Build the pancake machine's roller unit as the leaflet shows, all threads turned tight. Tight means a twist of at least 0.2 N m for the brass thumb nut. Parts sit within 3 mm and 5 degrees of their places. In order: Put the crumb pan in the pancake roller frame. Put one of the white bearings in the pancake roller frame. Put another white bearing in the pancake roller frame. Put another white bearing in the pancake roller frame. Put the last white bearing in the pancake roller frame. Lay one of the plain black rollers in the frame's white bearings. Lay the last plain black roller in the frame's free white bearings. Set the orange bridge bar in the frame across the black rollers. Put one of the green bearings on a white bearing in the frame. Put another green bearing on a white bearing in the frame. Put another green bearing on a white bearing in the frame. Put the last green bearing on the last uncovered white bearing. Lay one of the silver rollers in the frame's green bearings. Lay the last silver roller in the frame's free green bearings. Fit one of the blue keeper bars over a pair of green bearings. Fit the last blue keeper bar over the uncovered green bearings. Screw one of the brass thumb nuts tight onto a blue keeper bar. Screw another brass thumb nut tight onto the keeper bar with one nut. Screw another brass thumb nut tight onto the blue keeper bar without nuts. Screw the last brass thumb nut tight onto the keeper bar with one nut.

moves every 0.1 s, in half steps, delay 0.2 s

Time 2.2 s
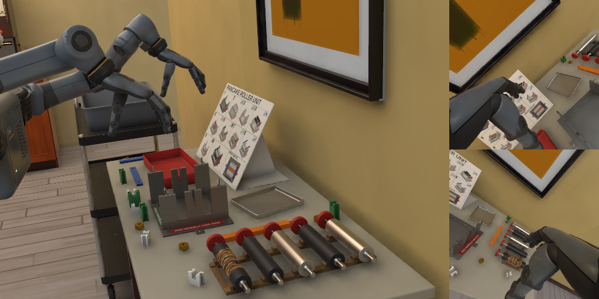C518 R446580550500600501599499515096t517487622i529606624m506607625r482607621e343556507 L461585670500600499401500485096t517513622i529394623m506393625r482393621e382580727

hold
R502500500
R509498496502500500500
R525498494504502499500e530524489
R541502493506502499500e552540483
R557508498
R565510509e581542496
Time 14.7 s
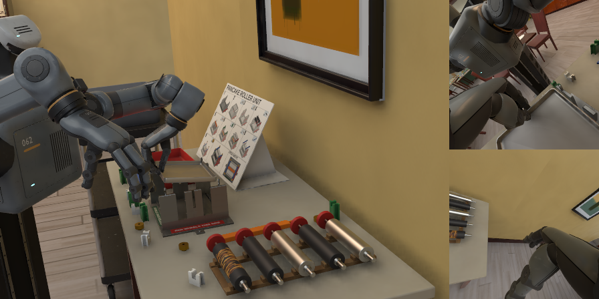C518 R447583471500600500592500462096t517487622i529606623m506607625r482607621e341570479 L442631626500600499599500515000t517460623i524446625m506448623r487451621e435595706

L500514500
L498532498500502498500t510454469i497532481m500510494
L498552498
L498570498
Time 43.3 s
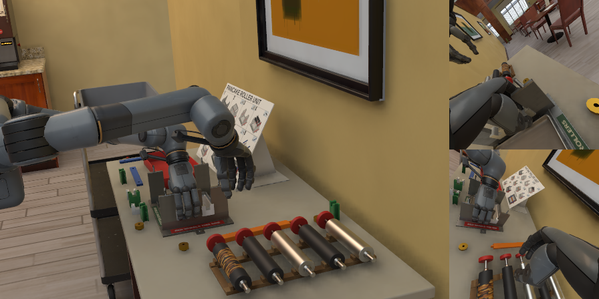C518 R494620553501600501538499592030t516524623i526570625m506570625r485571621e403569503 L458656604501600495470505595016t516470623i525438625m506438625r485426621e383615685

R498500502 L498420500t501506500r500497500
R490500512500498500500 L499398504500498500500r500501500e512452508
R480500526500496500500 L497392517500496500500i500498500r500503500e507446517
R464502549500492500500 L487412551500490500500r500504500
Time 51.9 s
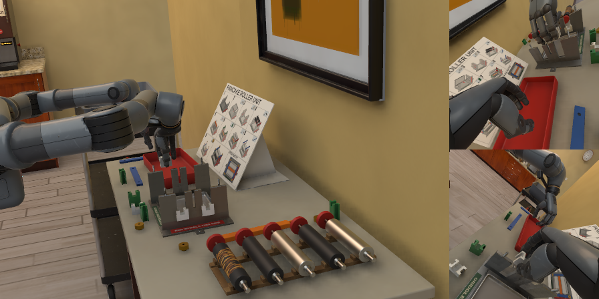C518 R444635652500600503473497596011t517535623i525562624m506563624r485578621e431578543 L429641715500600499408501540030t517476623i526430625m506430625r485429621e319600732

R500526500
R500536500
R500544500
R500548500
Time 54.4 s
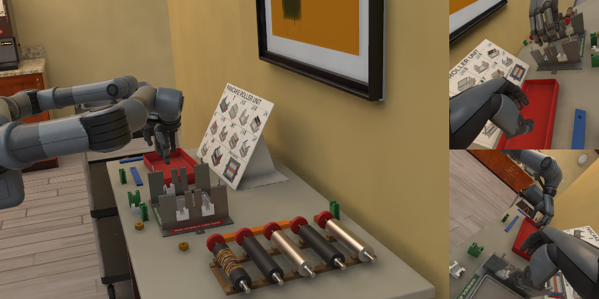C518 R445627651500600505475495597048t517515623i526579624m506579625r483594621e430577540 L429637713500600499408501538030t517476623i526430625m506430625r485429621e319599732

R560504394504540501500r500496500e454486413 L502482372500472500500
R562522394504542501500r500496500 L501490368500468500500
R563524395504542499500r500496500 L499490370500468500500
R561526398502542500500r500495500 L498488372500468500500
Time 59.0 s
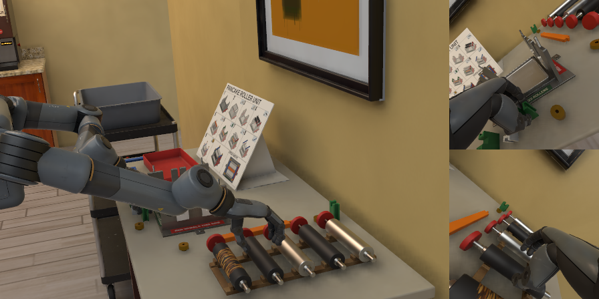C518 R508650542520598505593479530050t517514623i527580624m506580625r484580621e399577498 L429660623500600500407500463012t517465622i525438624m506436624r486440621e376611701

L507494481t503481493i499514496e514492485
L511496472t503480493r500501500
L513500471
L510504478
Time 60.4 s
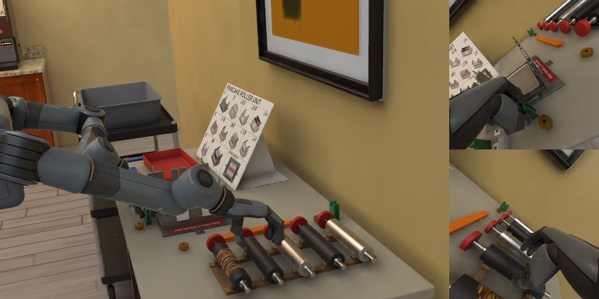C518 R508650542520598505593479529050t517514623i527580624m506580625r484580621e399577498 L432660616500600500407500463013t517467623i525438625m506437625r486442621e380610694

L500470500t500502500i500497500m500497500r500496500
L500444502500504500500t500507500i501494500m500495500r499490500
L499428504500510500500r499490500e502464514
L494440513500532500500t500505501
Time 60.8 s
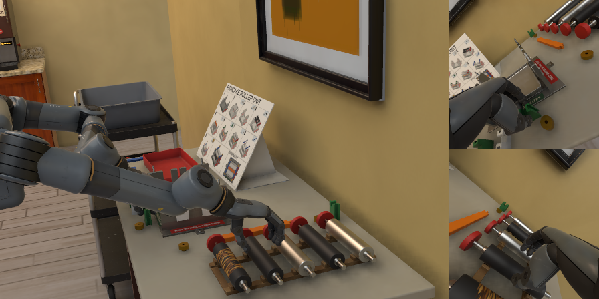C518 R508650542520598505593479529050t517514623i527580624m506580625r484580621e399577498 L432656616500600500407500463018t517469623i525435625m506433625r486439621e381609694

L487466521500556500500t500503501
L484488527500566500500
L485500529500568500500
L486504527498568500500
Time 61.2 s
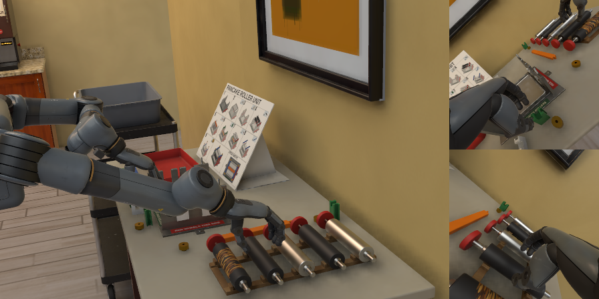C518 R508650542520598506593479529050t517514623i527580624m506580625r484580621e399577497 L431644618500600500401500487029t517476624i526430625m506430625r485429621e377603702

L486506525498568500500e443476555
L486506525500570500500e451470543
R500498498 L486506527500570500500
L486506527498568500500
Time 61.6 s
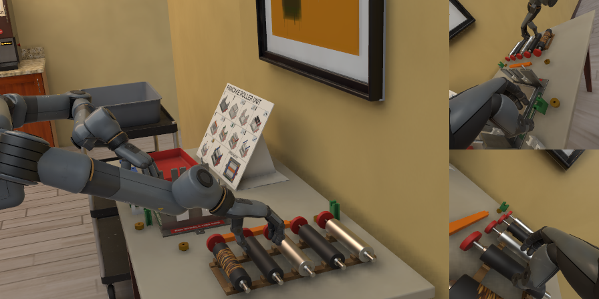C518 R508650542520598506593479530050t517514623i527580624m506580625r484580621e399577498 L427645624500600500408500538030t517476624i526430625m506430625r485429621e364599716

L489506528500568500500
L489506528500568502500
L488508526500566502500
L489520520500560500500
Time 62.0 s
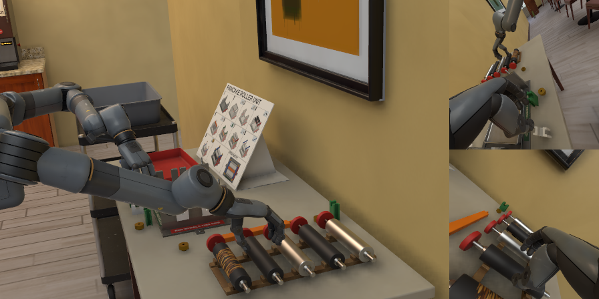C518 R508649542520598505593479530050t517514623i527580624m506580625r484580621e399577497 L424646630501600500440501580030t517476624i526430625m506430625r485429621e357593722

L489534516500548500500
L494536511500528500500
R498500502 L497532507
L498518502
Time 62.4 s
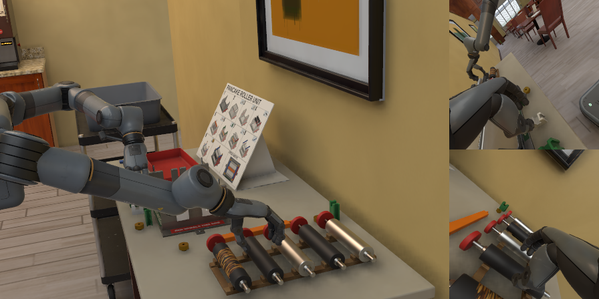C518 R508650542520598505593479529050t517514623i527580624m506580625r484580621e399577497 L422650634501600499480501598030t517476624i526430625m506430625r485429621e357594722

R500500500 L498506500500502500500
hold
hold
hold
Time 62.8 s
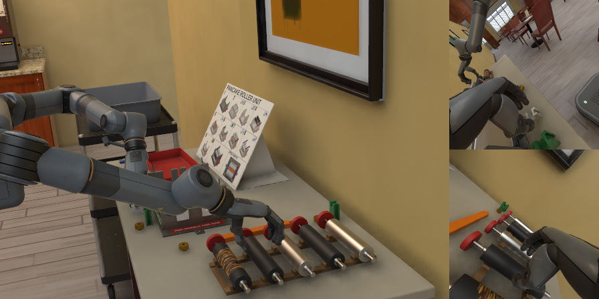C518 R508650542520598505593479529050t517514623i527580624m506580625r484580621e399577497 L421655635500600499485501599030t517476624i526430625m506430625r485429621e357596721

L500508498
L499518496
L502532498
L502538498
L498534498
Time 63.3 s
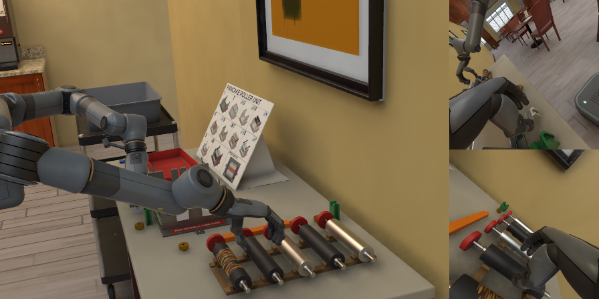C518 R508650542520598505593479529050t517514623i527580624m506580625r484580621e399577498 L421657635500600499485501599030t517476624i526430625m506430625r485429621e357597721

L498522500
L500510500
hold
hold
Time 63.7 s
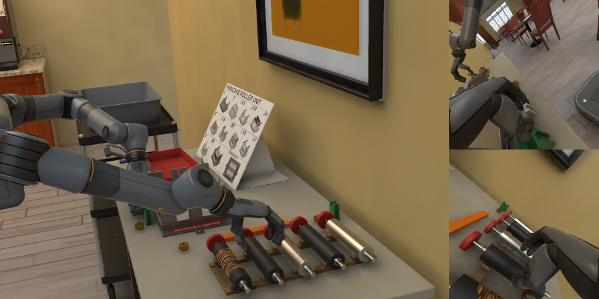C518 R508650542520598505593479530050t517514623i527580624m506580625r484580621e399577498 L421664635500600499485501599030t517476624i526430625m506430625r485429621e358601720

Lt500496500i500504500m500504500r500504500
Lt500494500i499506500m500506500r501509500
Lt500494500i499506500m500506500r501506500
Lt500495500i499506500m500506500r501506500
Lt500495500i500505500m500506500r500504500
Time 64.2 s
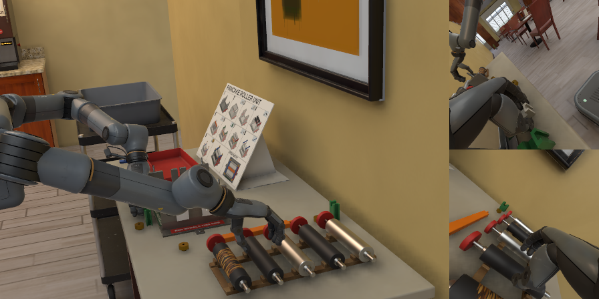C518 R508650542520598505593479530050t517514623i527580624m506580625r484580621e399577498 L422664635500600499485501599024t517474624i525433625m506433625r486433621e358601720

Lt500497499i500503499m500502499
Lt501487496i499507497m500503498r500505499
Lt502479492i499511496m500505497
L500498500t503476491i499513495m500507497
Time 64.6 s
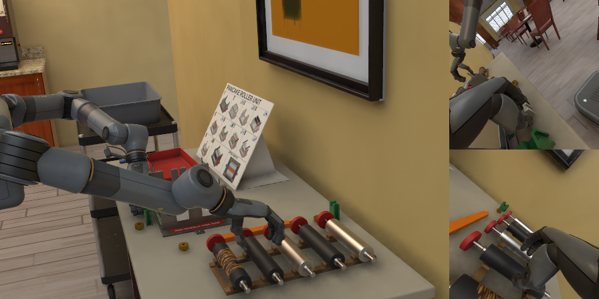C518 R508650542520598505593479530050t517514623i527580624m506580625r484580621e399577498 L422664635500600499485501599015t517470624i525439625m506439625r486440621e358601720

L500486500i499514495m500508497e500486502
L500468500r500501500
L500440500
L500412500m500509496
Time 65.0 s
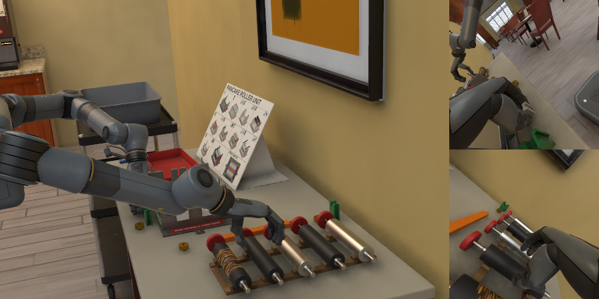C518 R508650542520598505593479530050t517514623i527580624m506580625r484580621e399577498 L422663635500600499485501599011t516466623i525439624m506438625r487443621e358600720

L500388500
L504376501e504446499
L527382514500498502500e507446495
Re500496502 L554398529500496502500
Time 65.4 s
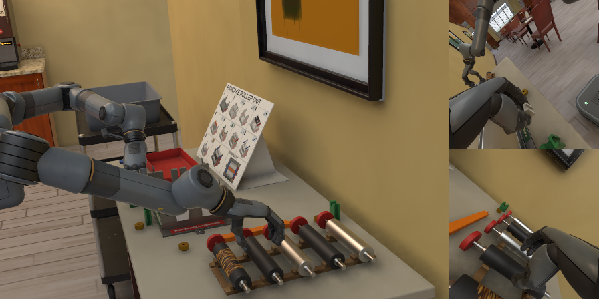C518 R508650542520598505593479530050t517514623i527580624m506580625r484580621e399577498 L422645635501600499485501599011t516466623i525439624m506438624r487444621e357592722

L581438545500494500500
L604478559500492500500
L613504563500490500500
L613510563502490500500
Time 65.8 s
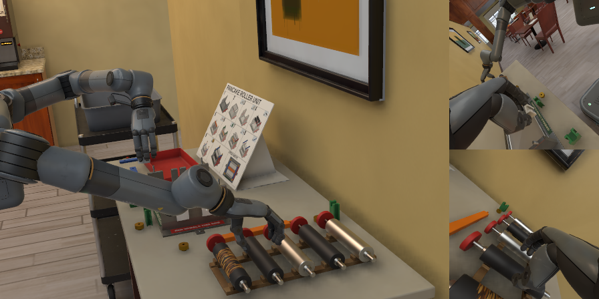C518 R508649542521598506593479530050t517514623i527580624m506580625r484580621e399576498 L433623641501600499482501598011t516467623i525440624m506439624r487444621e361584719

L595524554502492500500t503484494i499511496m500505498r500501500e544508460
L572536542502494498500t503486495i499510497m500505499e537510467
L543538525502496498500
L516534509t503489496i499509497
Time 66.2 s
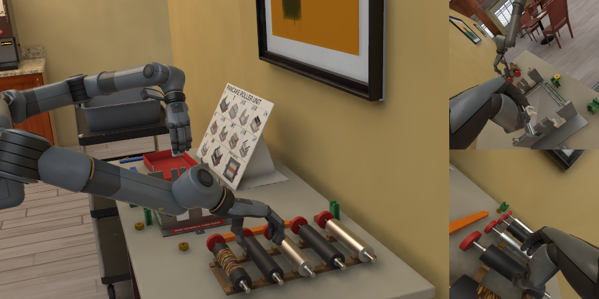C518 R508650542520598505593479529050t517514623i527580624m506580625r484580621e399576498 L456626654499600499476501597004t516461621i525441624m506441623r487444621e371586711

L503522504t502492498i499507498m500504499
Lt502495499i500505498m500502499
Lt501498500i500503499
Lt501499500i500502499m500501499
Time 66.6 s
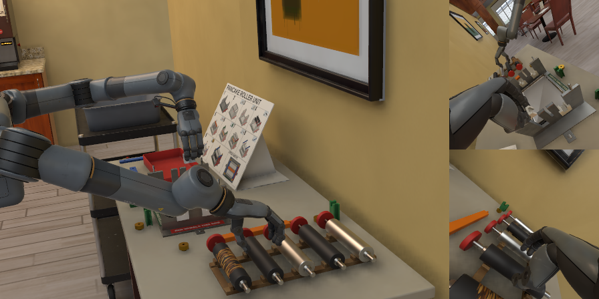C518 R508650542520598505593479529050t517514623i527580624m506580625r484580621e399575498 L461632657500600499474500597005t516462622i525441624m506441624r487445621e374589707

Lt501500500r499494500
Lt501499499r500495500
Lr500495499
Lt500498499i500501500r499494500
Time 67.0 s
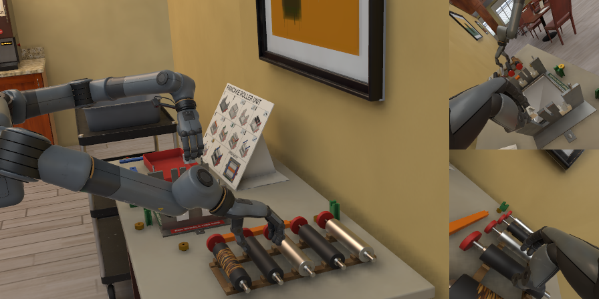C518 R508650542520598505593479529050t517514623i527580624m506580625r484580621e399575498 L462632657500600500474500597006t517463623i525442624m506441624r487444621e374589708

Lr499493501
Lr499492501
Lr499492501
Lt501497500r499493500
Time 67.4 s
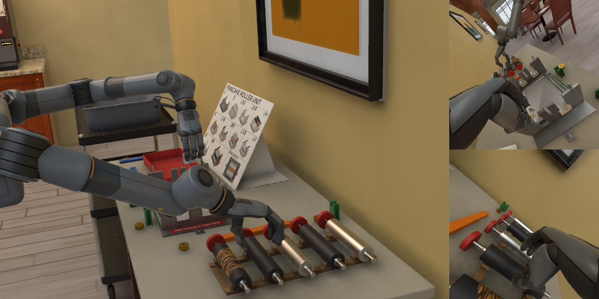C518 R508650542520598505593479529050t517514623i527580624m506580625r484580621e399575498 L461632657500600500474500597006t517464622i524442624m506441624r486436621e374589708

hold
hold
L500500500502498500500
L500502498504498501500
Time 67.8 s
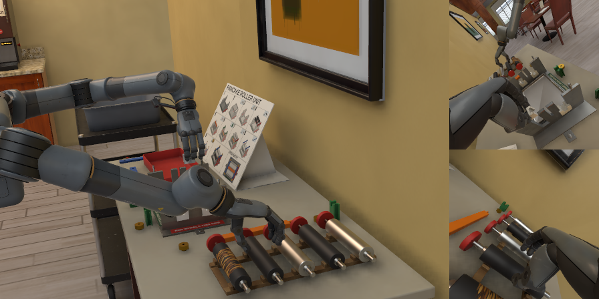C518 R508650542520598505593479529050t517514623i527580624m506580625r484580621e399575498 L461632657500600500474500597006t517464623i525442624m506441624r485427621e374589708

L500502498505500503500
L500502498507500503500
L501502496509500503500
L501502496511500502500
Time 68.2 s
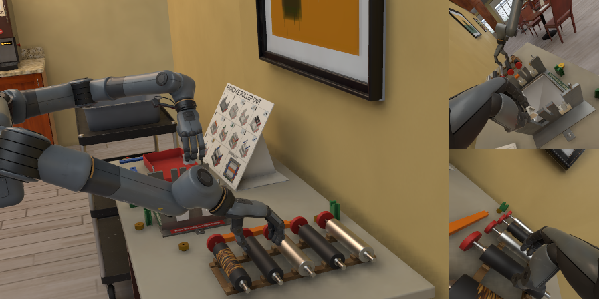C518 R508650542520598505593479530050t517514623i527580624m506580625r484580621e399575498 L461633657499600502473498596005t517463623i525442624m506441624r485426621e375589707

L499502496511498504500
L499502496511498504500
L501504496511500502500
L502502498509500503500
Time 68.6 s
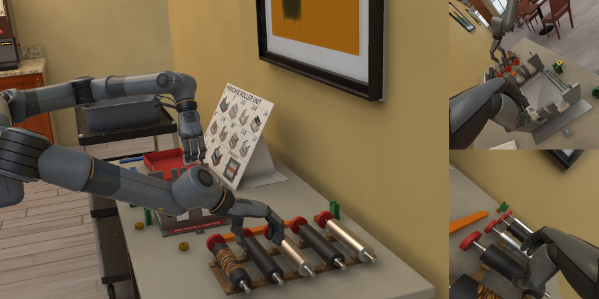C518 R508650542520598505593479530050t517514623i527580624m506580625r484580621e399575498 L462633656497599509473490596005t517463623i525442624m506441624r485426621e377587705

L500500498507500503500
hold
L500502500
hold
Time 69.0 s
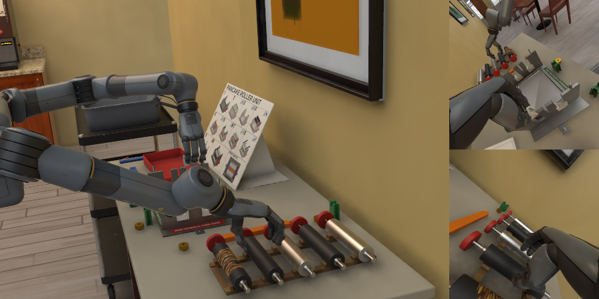C518 R508650542520598505593479529050t517514623i527580624m506580625r484580621e399575498 L462634656494599516473483595005t517463623i525442624m506441624r485426621e378586703

hold
hold
hold
R500508500 L498504500
R500518500502500502500 L498512500
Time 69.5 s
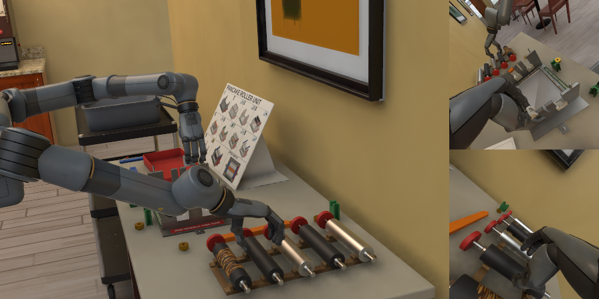C518 R508650542520598505593479530050t517514623i527580624m506580625r484580621e399575498 L462634656494598516473483595005t517463623i525442624m506441624r485426621e378586702

R502532500 L498518500
R502540498 L500522500
R500534498 L500532500
R500520500 L500542500
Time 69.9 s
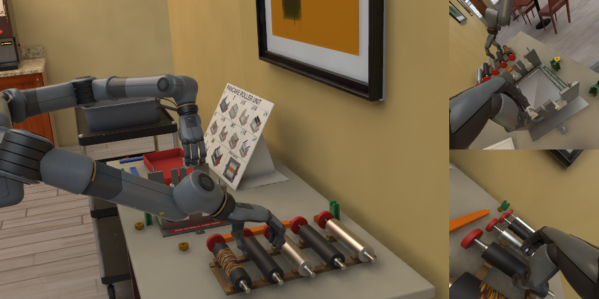C518 R508654542520598506593479529050t517514623i527580624m506580625r484580621e400577498 L461636656494598516473483595005t517463623i525442624m506441624r485426621e378587703

R498508500 L498546500
R498502500 L498548500e504512497
L498546498e502514498
L500538500
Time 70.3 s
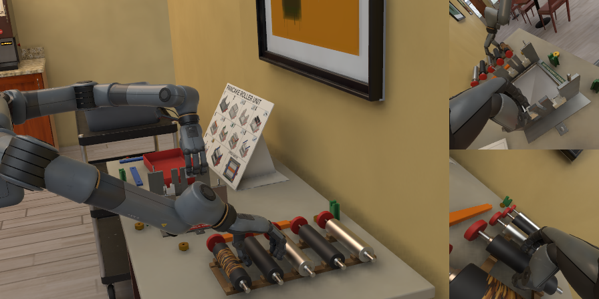C518 R508659542520598506593479529050t517514623i527580624m506580625r484580621e402580499 L462645656494598516473483595005t517463623i525442624m506441624r485426621e378591703

L498528500
L498518500
hold
hold
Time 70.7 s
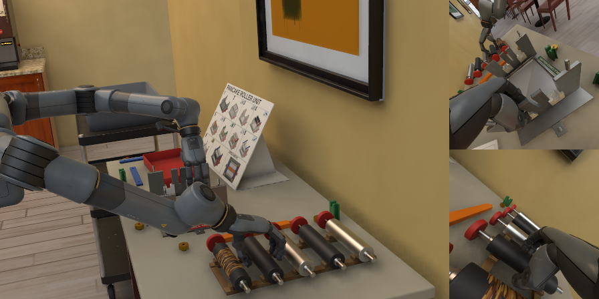C518 R508659542520598506593479529050t517514623i527580624m506580625r484580621e401580499 L462654656494598516473483595005t517463623i525442624m506441624r485426621e378594702

hold
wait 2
R500498498
hold
R500498498 L500500498
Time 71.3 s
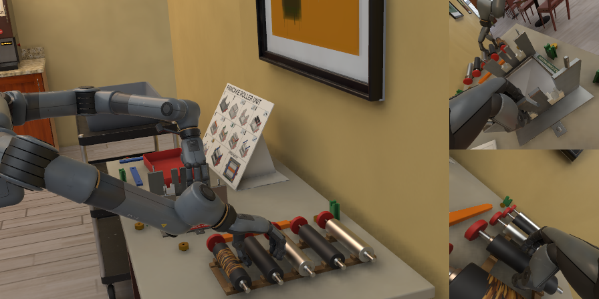C518 R508659542520598506593479529050t517514623i527580624m506580625r484580621e402580499 L462655656494598516473483595005t517463623i525442624m506441624r485426621e378595702

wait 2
Rt500502500i500497500m500497500r500497500 Lt501498500r499494500
Rt500508500i499492500m500492500r501492500 Lt500499500i500501500r500498500
Rt500512500i499488500m500488500r501488500 Lt500501500i500499500m500499500r500501500
Rt500511500i499488500m500488500r501488500 Li500498500m500498500r500502500
